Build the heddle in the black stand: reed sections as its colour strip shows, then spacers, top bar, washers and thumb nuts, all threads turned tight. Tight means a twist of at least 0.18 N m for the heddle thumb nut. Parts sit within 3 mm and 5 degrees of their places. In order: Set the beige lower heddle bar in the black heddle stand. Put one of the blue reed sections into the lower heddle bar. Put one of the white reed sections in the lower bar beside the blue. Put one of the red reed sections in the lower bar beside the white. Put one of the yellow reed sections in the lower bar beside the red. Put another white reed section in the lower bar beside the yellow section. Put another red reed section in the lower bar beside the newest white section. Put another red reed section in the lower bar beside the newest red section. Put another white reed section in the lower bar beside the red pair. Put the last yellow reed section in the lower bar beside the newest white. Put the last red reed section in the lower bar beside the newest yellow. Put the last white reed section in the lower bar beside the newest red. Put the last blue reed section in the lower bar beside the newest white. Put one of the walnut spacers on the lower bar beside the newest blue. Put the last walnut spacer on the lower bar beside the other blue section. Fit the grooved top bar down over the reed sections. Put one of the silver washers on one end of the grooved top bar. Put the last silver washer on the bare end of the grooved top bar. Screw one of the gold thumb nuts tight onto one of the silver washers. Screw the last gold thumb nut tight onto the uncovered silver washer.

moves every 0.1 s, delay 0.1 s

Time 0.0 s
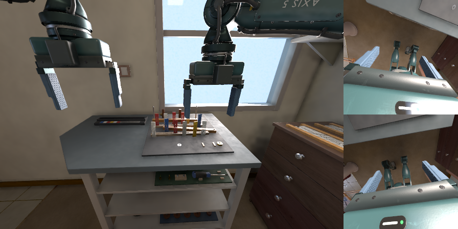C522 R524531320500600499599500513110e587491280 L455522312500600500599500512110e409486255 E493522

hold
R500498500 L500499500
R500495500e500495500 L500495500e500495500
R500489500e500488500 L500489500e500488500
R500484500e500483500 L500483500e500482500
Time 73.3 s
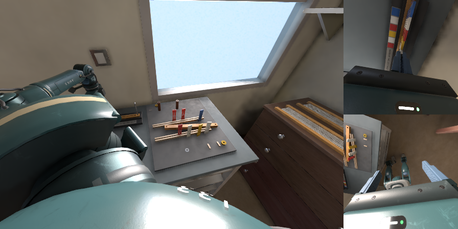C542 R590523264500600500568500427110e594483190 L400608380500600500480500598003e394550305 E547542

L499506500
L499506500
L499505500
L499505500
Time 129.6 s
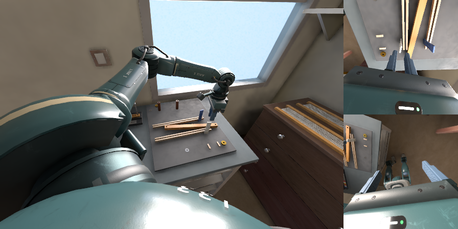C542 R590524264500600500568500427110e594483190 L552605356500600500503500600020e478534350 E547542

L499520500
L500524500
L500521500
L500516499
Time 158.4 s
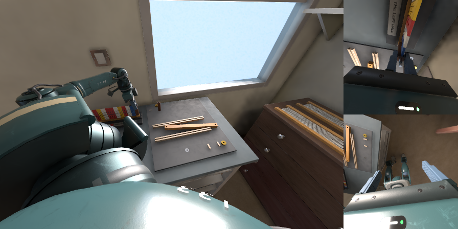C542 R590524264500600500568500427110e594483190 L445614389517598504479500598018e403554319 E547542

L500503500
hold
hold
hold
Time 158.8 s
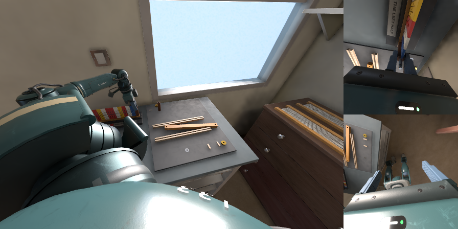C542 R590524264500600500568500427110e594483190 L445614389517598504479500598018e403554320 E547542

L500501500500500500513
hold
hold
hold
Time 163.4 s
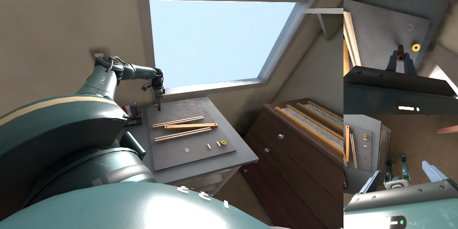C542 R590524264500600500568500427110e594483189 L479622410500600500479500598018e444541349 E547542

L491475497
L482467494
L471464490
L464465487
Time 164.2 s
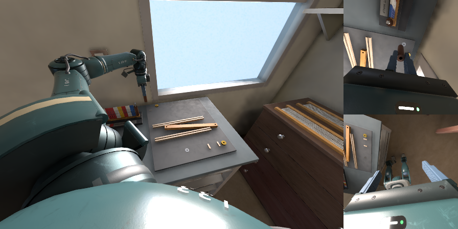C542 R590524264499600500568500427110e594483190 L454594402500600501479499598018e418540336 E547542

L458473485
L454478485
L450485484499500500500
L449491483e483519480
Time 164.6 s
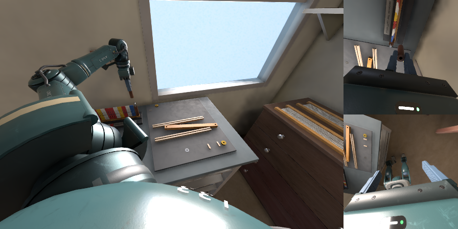C542 R590524264499600500568500427110e594483190 L434584396501600501479499598018e408546327 E547542

L450494482e484515480
L450495482e484508479
L449495483e484498479
L449494483e485494480
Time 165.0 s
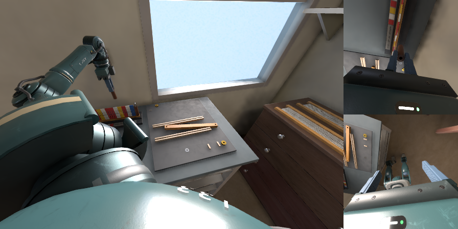C542 R590524264500600500568500427110e594483190 L413582388500600500479500598018e401550317 E547542

L449494483e485488479
L448494482e486485479
Re500499501 L448494482e488480480
Re500500499 L449494483e491477483
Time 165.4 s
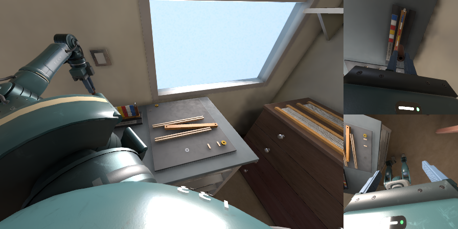C542 R590524264500600500568500427110e594483190 L390579381500600500479500598018e395544308 E547542

L453494485e494479488
L459495486e496488494
L470497490
L482498494
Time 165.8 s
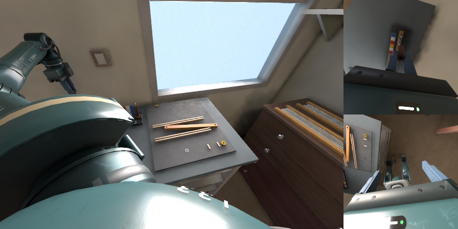C542 R590525264500600500568500427110e594483189 L373578375501600500479500598018e394539305 E547542

L492499497
hold
hold
hold
hold
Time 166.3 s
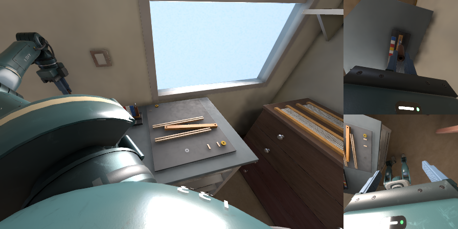C542 R590525264500600500568500427110e594483189 L371578374500600500479500598018e393539304 E547542

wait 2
L500506500
L500512500
L499520500
L499524500
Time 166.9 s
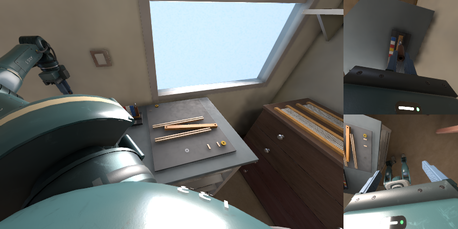C542 R590525264500600500568500427110e594483189 L371583375500600500479500598018e393540304 E547542

L500522500
L500515500
L500507500
L500502500
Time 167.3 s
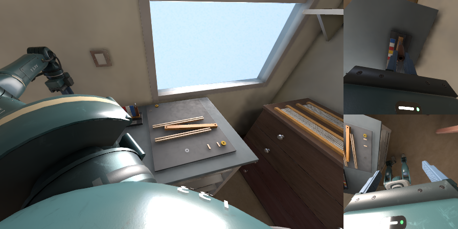C542 R590525264500600500568500427110e594483189 L371590374500600500479500598018e393542303 E547542

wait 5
L500501500
L500503499
L500505499
L500506500
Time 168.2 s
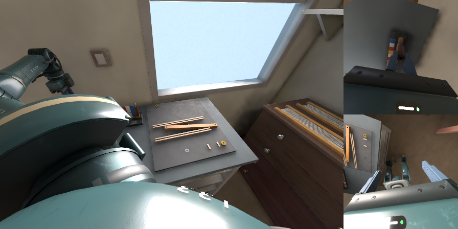C542 R590525264500600500568500427110e594483189 L371591374500600500479500598018e393542302 E547542

L500506500
L500506500
L500505500
L500504500
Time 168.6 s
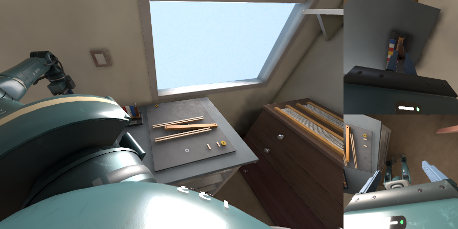C542 R590525264500600500568500427110e594483189 L371593374500600500479500598018e393543302 E547542

L500505500
L500500500
hold
hold
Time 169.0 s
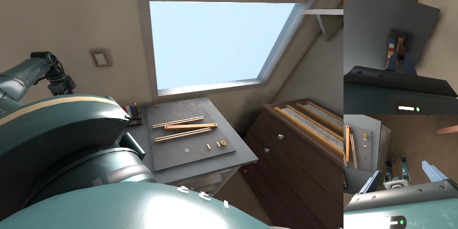C542 R590525264500600500568500427110e594483189 L371593374500600500479500598018e393543302 E547542

hold
hold
hold
hold
hold
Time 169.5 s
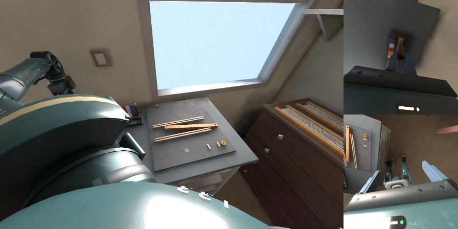C542 R590524264500600500568500427110e594483189 L371593374500600500479500598018e393543302 E547542

L500499500
hold
L499501501
L500503501
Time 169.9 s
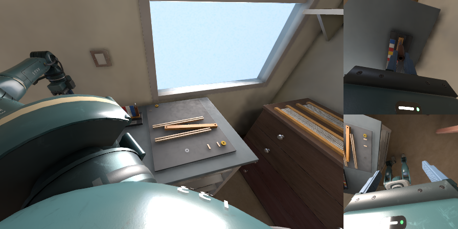C542 R590524264500600500568500427110e594483189 L371593374500600500479500598018e393543302 E547542

L500504500
L500503500
L500502500
hold
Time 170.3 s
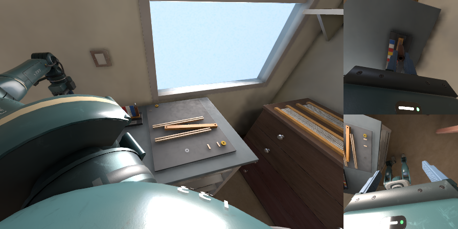C542 R590524264500600500568500427110e594483189 L371594374500600500479500598018e393543302 E547542

hold
L500501500
L500506500
L500513500
L500522500
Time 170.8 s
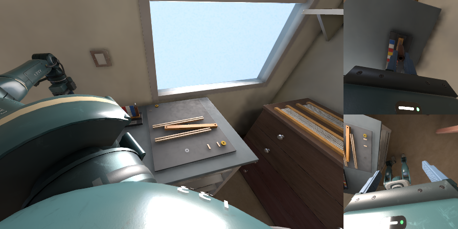C542 R590525264500600500568500427110e594483189 L371596375500600500479500598018e393544302 E547542

L500529499
L500532499
L499531500e502512502
L500524500
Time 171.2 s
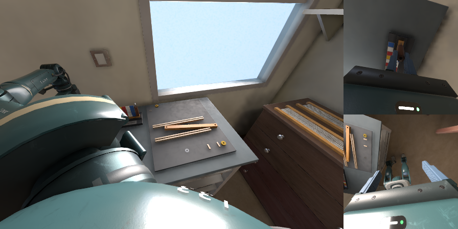C542 R590525264500600500568500427110e594483189 L371609374500600500479500598018e393548303 E547542

L500517500
L500510500
L500506500
L500504500
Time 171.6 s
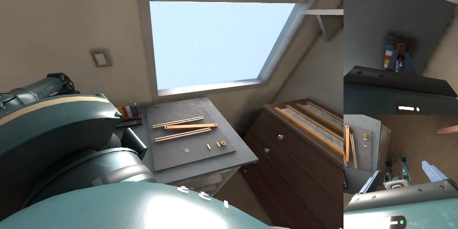C542 R590525264500600500568500427110e594483189 L371616374500600500479500598018e393550303 E547542

hold
hold
hold
L500501500
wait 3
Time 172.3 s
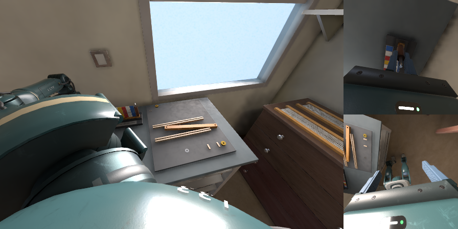C542 R590525264500600500568500427110e594483189 L371616374500600500479500598018e393550303 E547542

L500501500500500500514
hold
hold
L500499500
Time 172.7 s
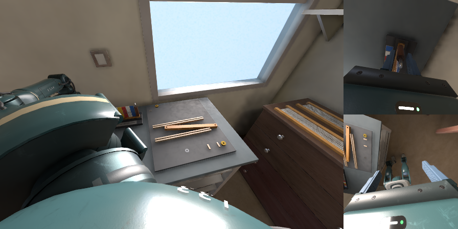C542 R590525264500600500568500427110e594483189 L371616374500600500479500598032e394550303 E547542

hold
hold
hold
L500494500
L501485500
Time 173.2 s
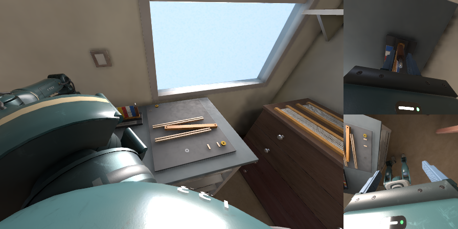C542 R590525264500600500568500427110e594483189 L371616374500600500479500598032e393549303 E547542

L503473500
L506466500
L518471500499501500500
L531483499499501500508e497497493
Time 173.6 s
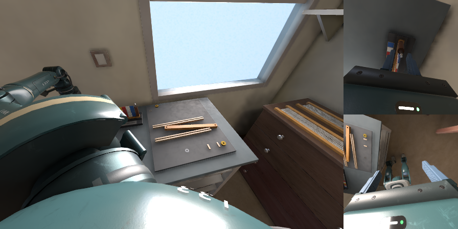C542 R590525264500600500568500427110e594483189 L373604374500600501479499598032e392545301 E547542

L544495500500501500500e497502491
L551503500e498503493
L556507499500501500500e499502497
L557507499e501502502
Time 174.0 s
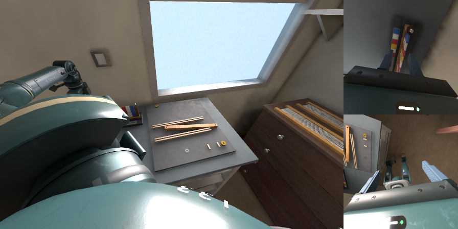C542 R590525264500600500568500427110e594483189 L392602374499600500481500598040e391545299 E547542

L556507499500502499500e503503508
L557507500e504502510
L556508499
L557507499500501500500
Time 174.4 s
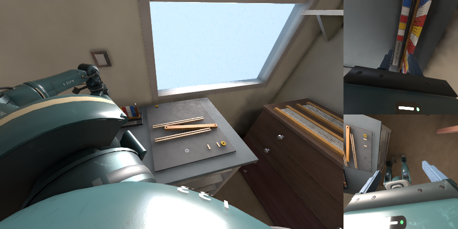C542 R590525264500600500568500427110e594483189 L417606373500600500483500598040e393546303 E547542

L556506499500502500500
L557507499
L556507499500501499500e515501527
L556507499
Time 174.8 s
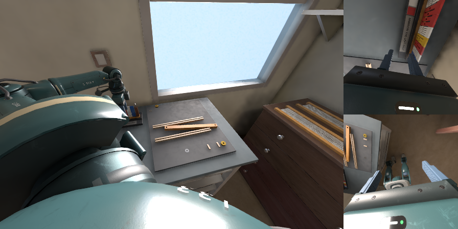C542 R590525264500600500568500427110e594483189 L441609373499600500485500599040e398545313 E547542

L557506500500502499500
L556506499
L557506499500501500500
L556507499500501500500
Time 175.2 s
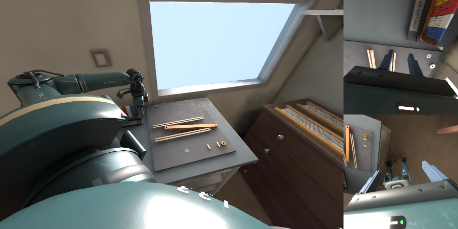C542 R590525264500600500568500427110e594483189 L465611372500600500486500599040e409543328 E547542

L556507499
L556506500500501500500
L556506500500502499500
L556506499
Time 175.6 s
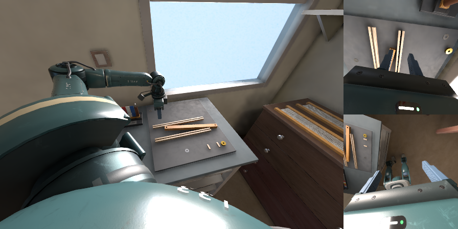C542 R590525264500600500568500427110e594483189 L489614372499600500488500599040e426542341 E547542

L557506499501501500500e548498523
L557507499501502500500e551498521
L556507499e551499515
L555506499500501499500
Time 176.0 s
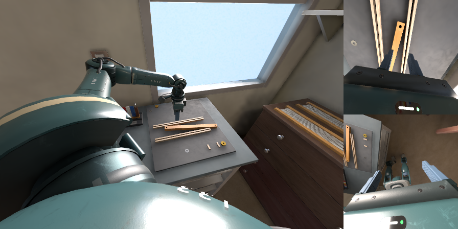C542 R590525264500600500568500427110e594483189 L514617371500600500490500600040e448541350 E547542

L555506499500501500500
L557506499500502500500
L556507499
L556506499501502499500
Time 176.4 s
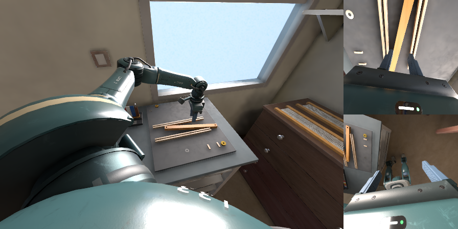C542 R590525264500600500568500427110e594483189 L538620370499600499492501600040e472544351 E547542

L552506499
L546505499
L534504500
L521502500
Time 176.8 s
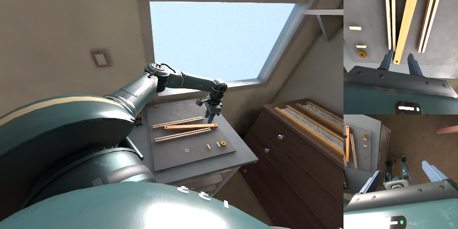C542 R590525264500600500568500427110e594483189 L559622370500600500494500600040e492548346 E547542

L509501501
L503500500
hold
hold
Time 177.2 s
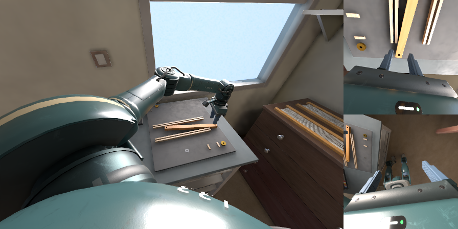C542 R590525264500600500568500427110e594483189 L563623370500600500494500600040e494548345 E547542

L499500501
hold
hold
hold
L494500499
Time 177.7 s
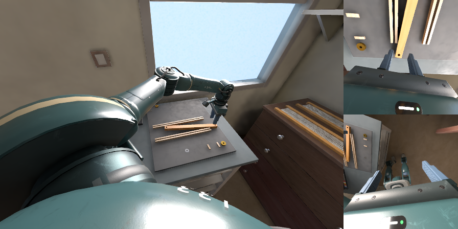C542 R590525264500600500568500427110e594483189 L563623370500600500494500600040e494548345 E547542

L485501499
L471502499
L458502498
L449502497499500500500
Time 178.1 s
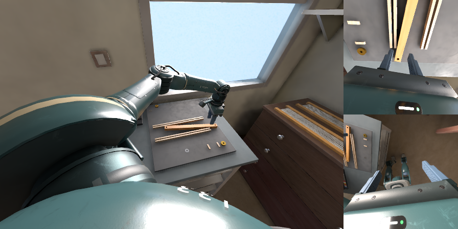C542 R590525264499600500568500427110e594483189 L554623369500600501494499600040e482547349 E547542

L446503496e449493508
L448506496e453494504
L455510496
L469518498
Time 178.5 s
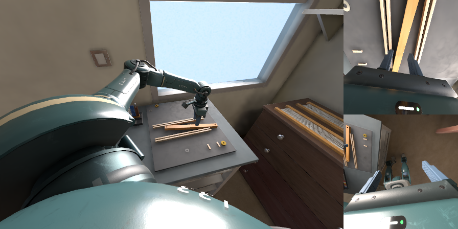C542 R590524264499600500568500427110e594483189 L532624368501600500494500600040e461544351 E547542

L484525499
L494524500
L499517500
L501509500
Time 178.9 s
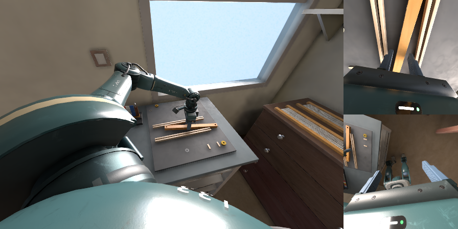C542 R590524264500600500568500427110e594483189 L525634368500600500494500600040e459547351 E547542

hold
hold
L500500500500500500460
hold
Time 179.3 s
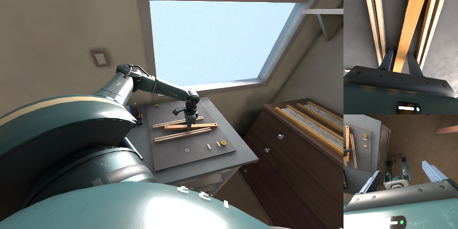C542 R590524264500600500568500427110e594483189 L526635368500600500494500600039e460548351 E547542

hold
hold
hold
hold
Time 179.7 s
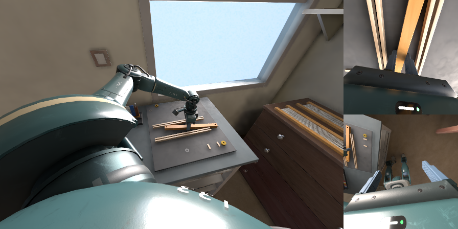C542 R590524264500600500568500427110e594483189 L526635368500600500494500600022e460548351 E547542

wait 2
L500493500
L499485500
L495473500
L487466501
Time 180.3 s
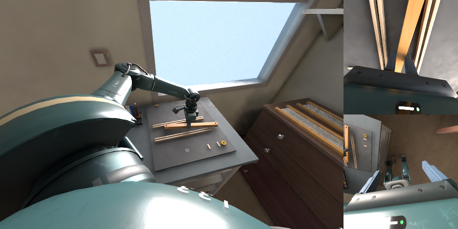C542 R590524264500600500568500427110e594483189 L525629367500600500494500600022e457546351 E547542

L472469502500499500500
L457477502500498500500
L448482503500498500500
L446485503499498501500
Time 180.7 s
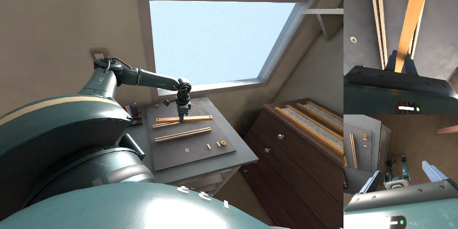C542 R590524264499600500568500427110e594483189 L508618369501600500492500600022e439542347 E547542

L446487504499498501500
L445487504500497500500
L445486503500497500500
L445486503
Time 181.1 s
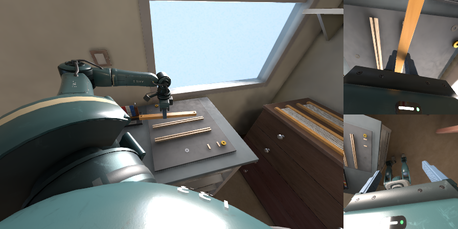C542 R590524264499600500568500427110e594483189 L485612370501600500488500599022e419542336 E547542

L446486503500498501500
L446486503500498501500
L446486504499498500500
L445486504499497500500
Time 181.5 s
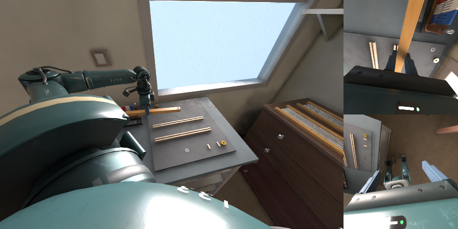C542 R590524264499600500568500427110e594483189 L461606372500600500486500599022e405543323 E547542

L446486503e480507471
L446487503500498501500e483508473
L445487504500497500500e485505474
L445489504e488504477
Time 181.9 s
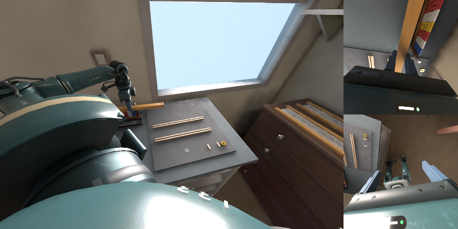C542 R590525264500600500568500427110e594483189 L438601374500600500482500598022e397546311 E547542

L445492503500498500500e490503479
L444495503500497501500e492501482
L448498503500497501500e495502488
L454500503
